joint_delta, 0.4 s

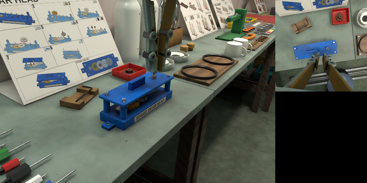R joints -19 54 100 0 27 34, 789 256 130, 0 0 -100, -27 -96 0, 14. Torso joints 233. Base. Camera 464 774 331, 53 -73 -42, -80 -60 4

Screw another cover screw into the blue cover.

R479505485503511146500 B500500500
